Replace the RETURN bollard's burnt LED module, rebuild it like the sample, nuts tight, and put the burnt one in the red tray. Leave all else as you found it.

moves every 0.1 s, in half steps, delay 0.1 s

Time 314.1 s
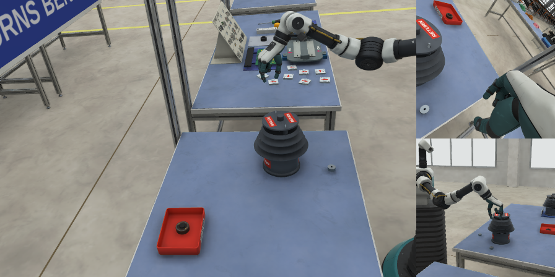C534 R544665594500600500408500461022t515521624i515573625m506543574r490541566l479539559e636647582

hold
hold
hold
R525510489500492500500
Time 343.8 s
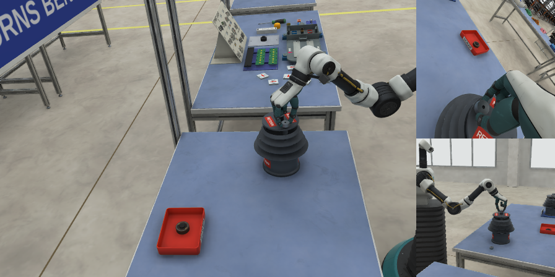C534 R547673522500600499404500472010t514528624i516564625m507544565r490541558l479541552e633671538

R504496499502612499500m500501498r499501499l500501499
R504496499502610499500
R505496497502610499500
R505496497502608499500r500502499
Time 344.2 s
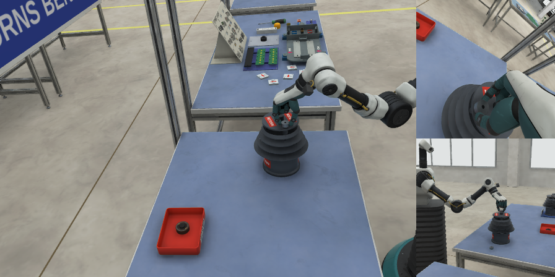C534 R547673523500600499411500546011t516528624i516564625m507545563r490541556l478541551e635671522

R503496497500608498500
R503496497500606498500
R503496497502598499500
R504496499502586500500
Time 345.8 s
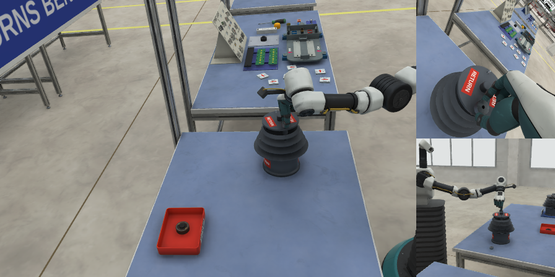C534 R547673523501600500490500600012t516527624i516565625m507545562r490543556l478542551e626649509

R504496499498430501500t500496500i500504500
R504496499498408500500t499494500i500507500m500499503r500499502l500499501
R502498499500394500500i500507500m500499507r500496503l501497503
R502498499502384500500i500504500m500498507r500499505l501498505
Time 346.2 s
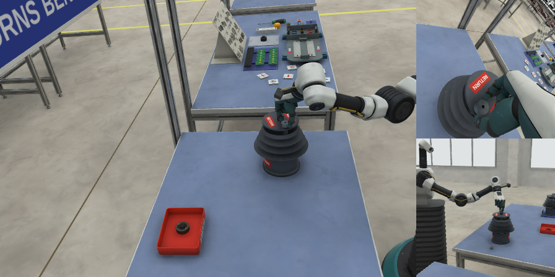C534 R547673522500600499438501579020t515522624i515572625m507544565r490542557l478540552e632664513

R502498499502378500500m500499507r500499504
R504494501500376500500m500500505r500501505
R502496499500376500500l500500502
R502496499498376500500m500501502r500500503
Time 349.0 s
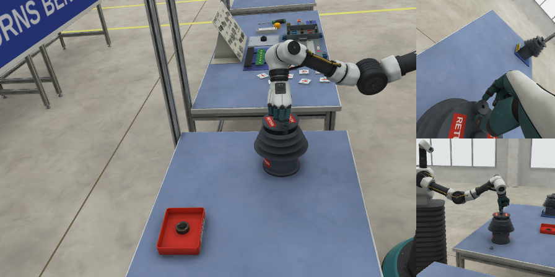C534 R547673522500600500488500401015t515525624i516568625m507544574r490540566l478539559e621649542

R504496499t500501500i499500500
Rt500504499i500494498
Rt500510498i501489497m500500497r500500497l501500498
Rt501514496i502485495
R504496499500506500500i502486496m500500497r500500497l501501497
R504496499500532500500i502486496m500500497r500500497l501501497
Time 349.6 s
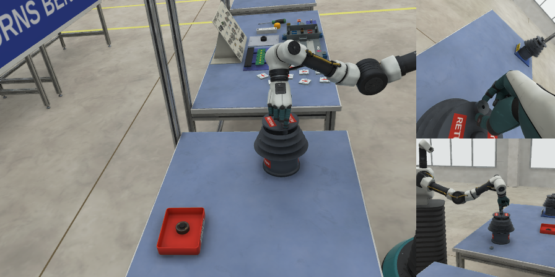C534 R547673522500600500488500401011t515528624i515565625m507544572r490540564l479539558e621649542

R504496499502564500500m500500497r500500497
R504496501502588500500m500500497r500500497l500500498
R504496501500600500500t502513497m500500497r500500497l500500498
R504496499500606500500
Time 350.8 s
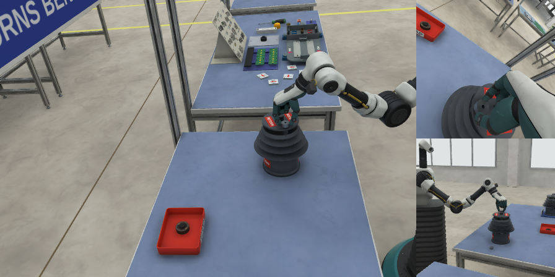C534 R547673523500600499407500536011t516528624i515565625m507544563r490541556l478542551e635671522

R502496499502610499500
R502496499502606500500
R504496499502598500500
R504496499502586500500
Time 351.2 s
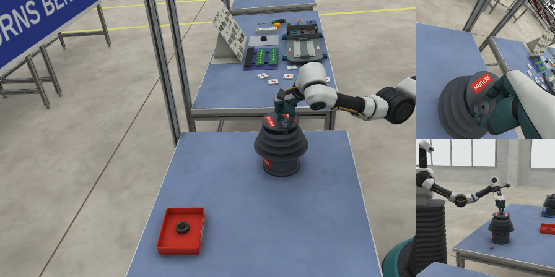C534 R547673523500600500456500590011t515528624i515564625m506545562r490543556l478542551e630659512

R504494499500556500500
hold
hold
hold
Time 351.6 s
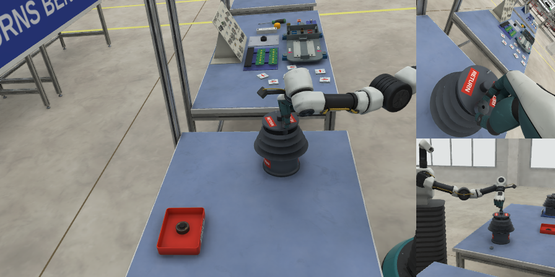C534 R547673523500600500495500600011t515528624i515564625m506545562r490543556l478542551e625648509

hold
R502496499500494500500t500510497i502489497
R502496499500484500500t500503499i501496499
R502496499500456500500t500499500i500501500
R502496499500430500500t500497500i500503500
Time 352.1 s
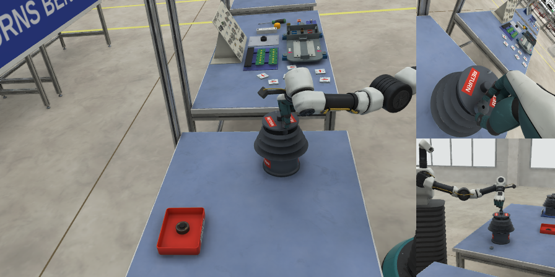C534 R547673523500600500490500600012t515528624i515565625m506545562r490543556l478542551e626649509

R504496499500408502500t500495500i500505500
R504496499500394502500t500493500i500507500m500499505r500500503l500498503
R504498501500382500500t500496500m500499506r500499504l500499503
R502498500500376500500i500503500m500501507r500498507l501498506
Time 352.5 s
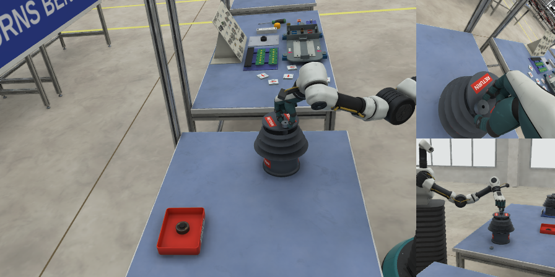C534 R547673522500600499439501579019t515523624i515570625m506545563r490543556l478542551e632664513

R502496500500376500500m500500506r500499504l501499503
R502496499500376500500m500500505r500501504l501498504
R503496497500376500500m500500502r500500502
R503496497498376501500m500500502r500500502l500499502
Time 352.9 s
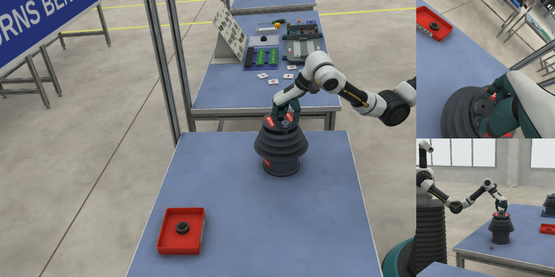C534 R547674523501600500400501508023t515521624i515573625m506544572r490541563l479540556e635672528

R503496497498378500500l500500502
R502494499498376500500r500499501
R502494499498382500500m500500501r500499501
R502494499498394500500r500499501
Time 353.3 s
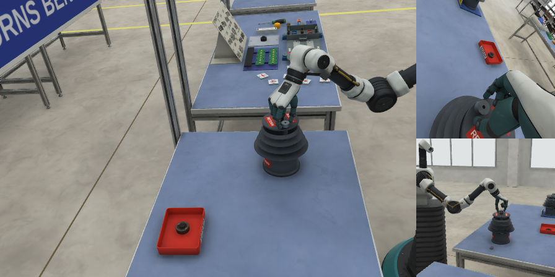C534 R547674522500600501427501431023t515521624i515573625m506544573r490541565l478539559e630666543

R502496499498406500500
R504494499498428500500
R504494499498460500500
hold
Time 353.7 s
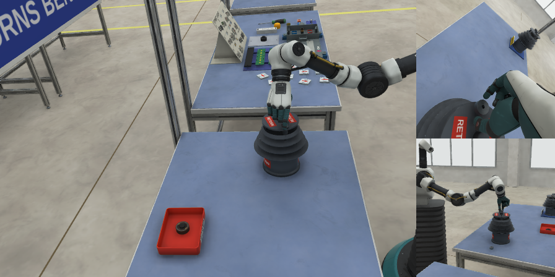C534 R547673522500600500483500401022t515521624i515573625m506544574r490540566l478539560e622651543

hold
R504496499
Rt500504500i500495500
hold
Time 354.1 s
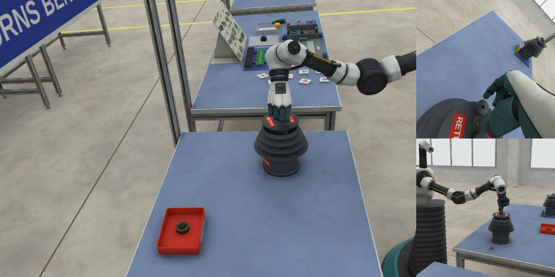C534 R547673522500600500488500401021t515522624i515573625m506544574r490540566l478539560e622649542

Rt500504500i500495500
Rt500503500i500495500
Rt500503500i500495500
Rt500503500i500495500
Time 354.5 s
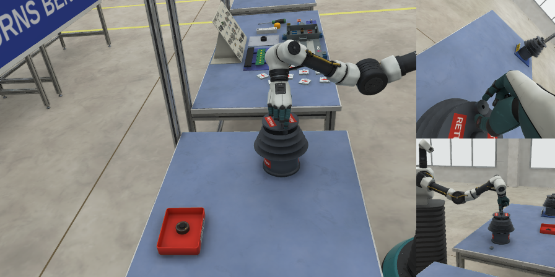C534 R547673522500600500488500401015t515526624i515567626m506544574r490540566l478539560e622649542

Rt500501500i500497499
Rt500506499i501492498m500500499r500500499l501500499
Rt501512497i502487496m500500497r500500497l501500497
Rt501514496i502486496
R504496499500506500500t501515496i502485495m500500497r500500497l501500497
R504496499500534500500i502485496m500500497r500500497l501501497
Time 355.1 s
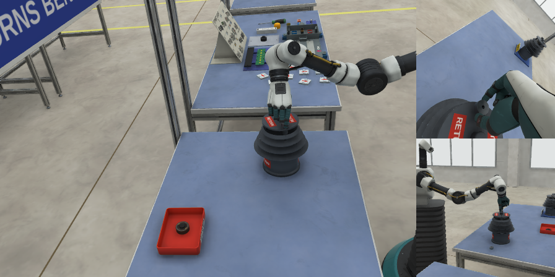C534 R547673522500600500488500401012t515527624i516565625m506544571r490540563l479539557e622649542

R504496499502564500500m500500497
R504496501502588500500i502486496m500500497r500500497l500500498
R504496501500600500500m500500497r500501497l500500498
R502496500500608500500
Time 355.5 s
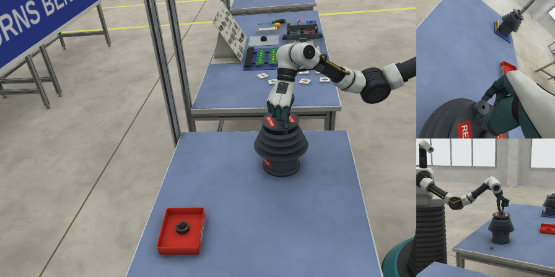C534 R547673522500600500447500415012t513528624i516565626m506544568r490540560l479539554e627660545

R502496499500610500500t504513497m500500497r500501498l500501498
R502496499500610500500
R504496499502610500500
R504496499502610500500m500501498r499501499l500501499
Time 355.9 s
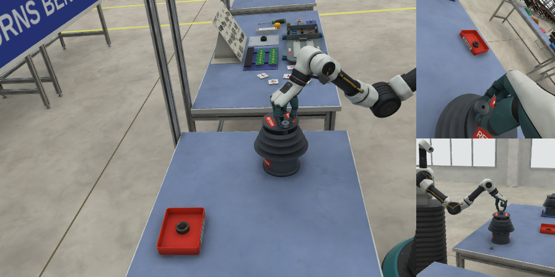C534 R547673523500600499402500482012t514527624i516565625m506544564r490541557l479540552e634672534

R504496499502610499500
R504496499502610499500
R502496499502610499500r500502499
R502496499502610499500
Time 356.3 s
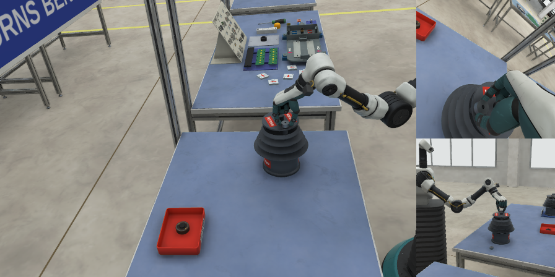C534 R547673523500600499411500545012t515527624i516565626m506545563r490542556l478541551e635671522

R502496499500608498500
R502496499502606500500
R502496499502598500500t504514496l500501500
R504496499502586500500
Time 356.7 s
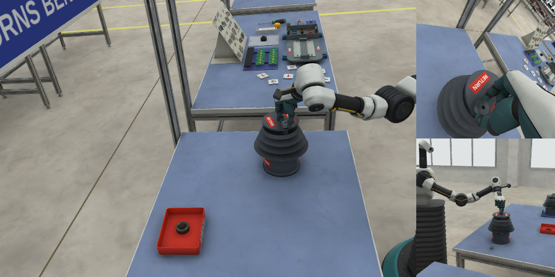C534 R547674523500600500463500593012t514527624i516564625m506545563r490543556l478541551e630660512

R504494499500556500500
hold
hold
hold
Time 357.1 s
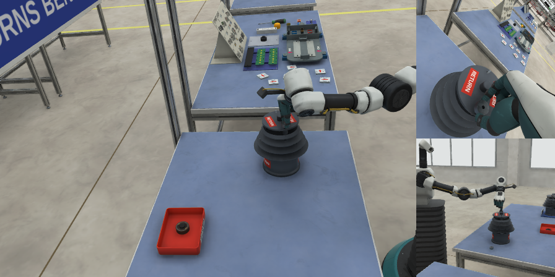C534 R547674523500600500495500600012t515527624i516564625m506545563r490543556l478542551e625647509

hold
hold
R502494499
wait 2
R502494499500494500500t502507498i500493498
R502494499500484500500t501500500i500499500
R502494499500458500500t500498500i500502500
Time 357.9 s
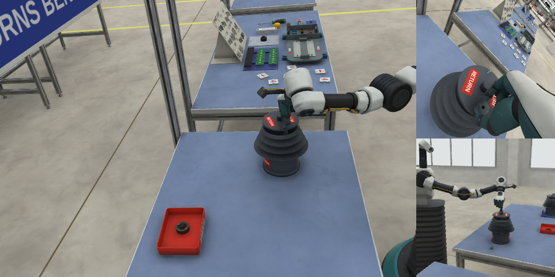C534 R547673523500600500493500600013t515527624i516565625m506545563r490543556l478542551e625648509

R502496499500430500500t500496500i501504500
R504496499500408500500t499494500i500507500m500499503r500499502l500499501
R504498499500392500500m500499507r500498505l501498505
R504498499500384500500t500498500m500498507r500499504l500499503
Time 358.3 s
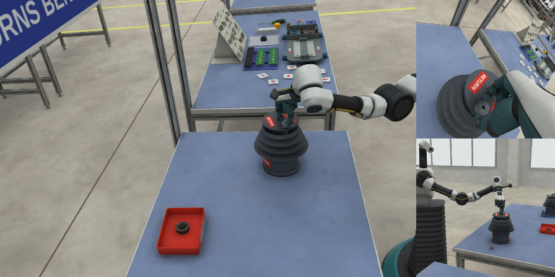C534 R547673522500600500446500584021t515522624i516571626m506544564r490543557l478542552e632664513

R502498499500378500500m500499507r500498506l501498505
R502496500500378502500m500500505r500499505l501499504
R502494499500378502500
R502496499500376500500r500500502
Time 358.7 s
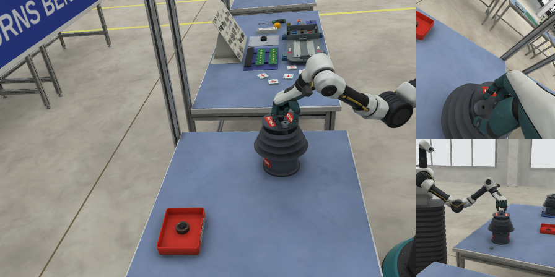C534 R547673523500600500404500529022t515521624i515573626m506543572r490541563l479539557e635671523

R503496497498376500500m500500501r500500502l500500502
R502496499499376498500
R502494499498376500500
R502494499498382500500
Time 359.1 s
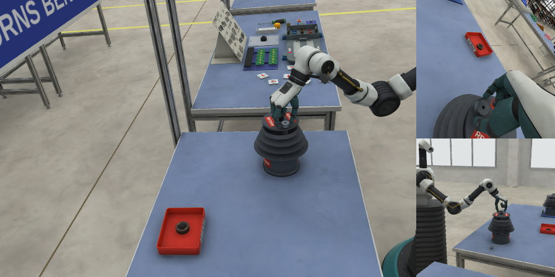C534 R547673522500600501415501448022t515521624i515573626m506543574r490541566l479539560e632669541

R504496499498396500500
R504494499498406500500
R504496499498428500500
R505494497498460500500
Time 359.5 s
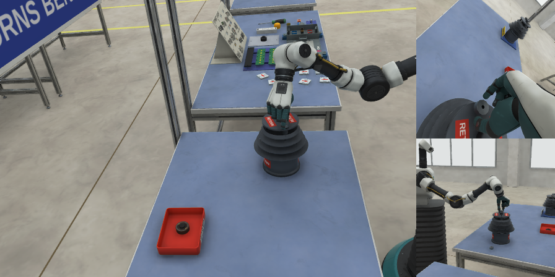C534 R547673522500600501471500404022t515521624i515573626m506543574r490541566l478539560e624655544

hold
R504496499
hold
Rt500504500i500494499
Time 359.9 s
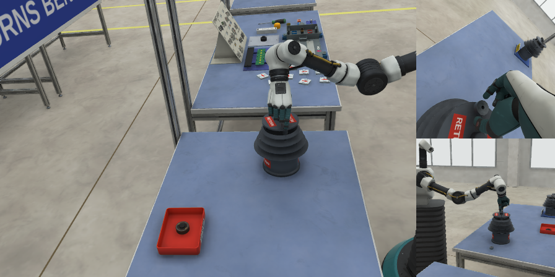C534 R547673522500600500488500401022t515521624i515573626m506543574r490541566l479539560e622649542

hold
Rt500504500i500494500
Rt500503500i500496500
Rt500503500i500496500
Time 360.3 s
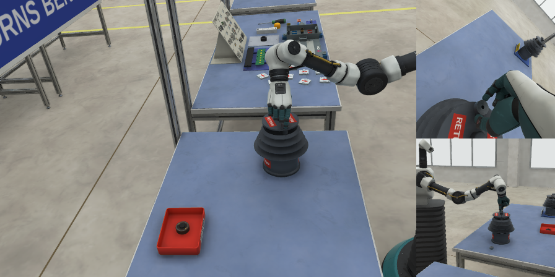C534 R547673522500600500488500401015t515525624i515567625m506543574r490541566l478539560e621649542

Rt500503500i500495500
Rt500501500
Rt500502499i500498499
Rt501508498i501493497m500500498r500500498l500500498
Rt501514497i502488496m500500497r500500497l501500497
R504496501500504500500t501514497
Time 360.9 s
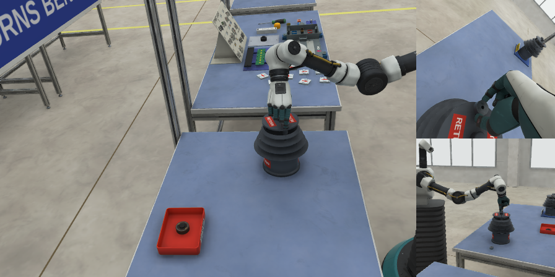C534 R547673522500600500488500401012t515527624i516564625m506543573r490541565l478539559e622649542

R504496499500528500500i502488497m500500497r500500497l501501497
R504496499502558500500i502487496m500500497r500500497
R504496499502582500500m500500497l500500498
R504496501500598500500i501487496m500500497r500500497l500500498
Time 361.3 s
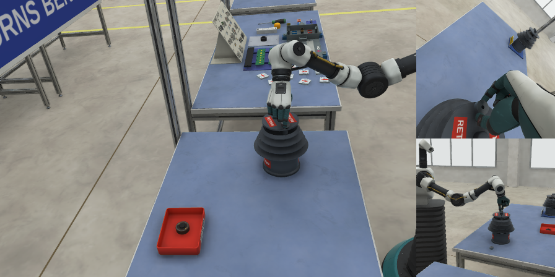C534 R547673522500600500471500404010t514528624i516564625m507543570r490541562l479540556e624655544

R504496499500606500500
R504496499500608500500t503512497m500500497r500501497l500501498
R502496499500610500500
R502496499500612500500m500500497r500501498l500501498
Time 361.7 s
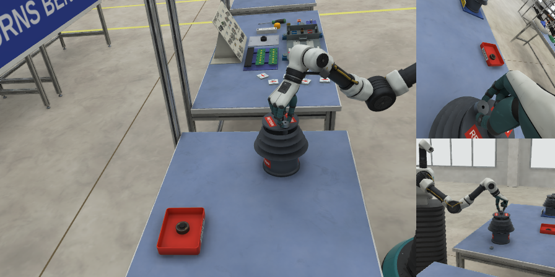C534 R547673522500600500417500444010t514528624i515564625m507544567r490541559l479540553e632668542

R504496499502610500500
R504496499502608499500m500501498r500501498
R504496499502608499500
R504496499502610499500
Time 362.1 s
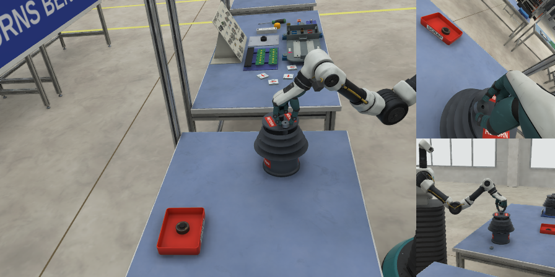C534 R547673523500600499401500515010t515528624i515564625m507544564r490542557l478541552e635672527

R504496499502612499500
R502496499502612499500
R502496499502608500500
R504496499502600500500
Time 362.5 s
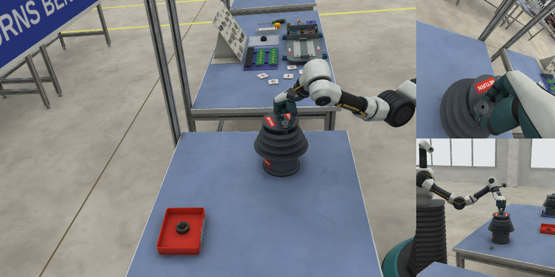C534 R547673523501600500445501584011t515528624i515564625m507544563r490542556l478541551e630660512

R504496499500590500500
R504496499500562500500
hold
hold
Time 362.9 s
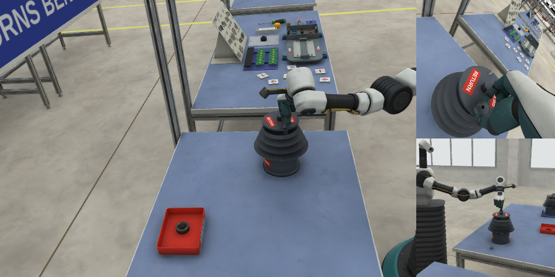C534 R547673523500600500492500600011t515528624i515564625m507544563r490542556l478541551e625649509

R504496499500500500500
hold
hold
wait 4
R504496499500494500500t501508498i501492498
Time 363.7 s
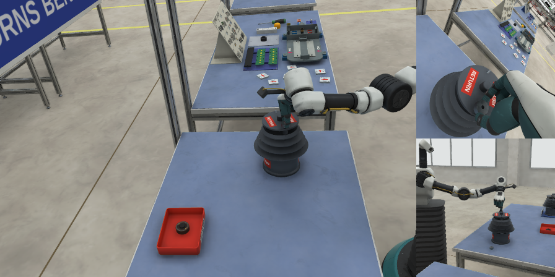C534 R547673523500600500494500600011t515528624i515564625m507544563r490542556l478541551e625648509

R504496499500484500500t500501500i500499500
R502498499500456500500t500498500i500502500
R502498499500428502500t500496500i500504500
R504498499500404502500t499494500i500506500m500500502r500499501l500499501
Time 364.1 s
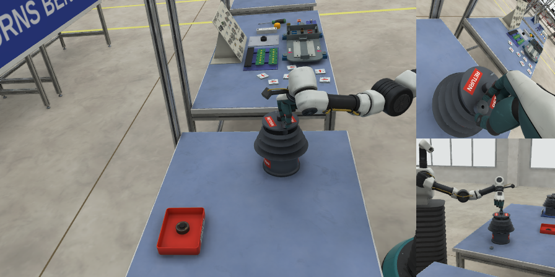C534 R547674523501600500475500597014t515526624i515566625m507544563r490542556l478541551e627652510

R504496501500390500500t499494500i500507500m500499506r500497503l500499504
R502496500500382500500t500497500i500505500m500498507r500499506l500499503
R500496498500378500500i500502500m500499507r500499505l501499506
R502496499500378502500m500500505
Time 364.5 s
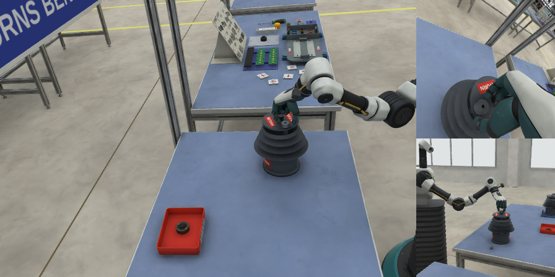C534 R547674523500600500416501555022t515521624i515573625m507543569r490540560l478540555e633668516

R502496499500376502500m500501504r500500502l501499504
R502496499500376500500r500500502l500500502
R502494499500376500500
R503494497498376500500r500500502
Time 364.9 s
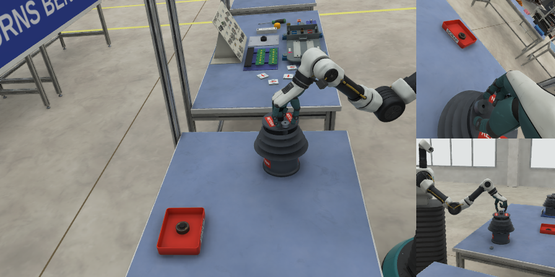C534 R547674523500600501403500475022t515521624i515573625m507544574r490540564l479539559e634672533

R504496499498378500500
R504496499498384500500r500500502
R502494499498396500500
R502494499498406500500
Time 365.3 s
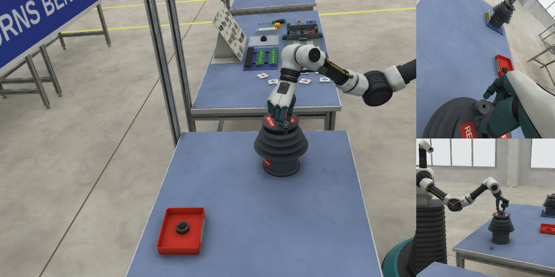C534 R547674522500600501452500413022t515521624i515573625m507544574r491540566l479539560e628663545

R502494499498432500500
R504496499500464500500
R504496499500490500500
hold
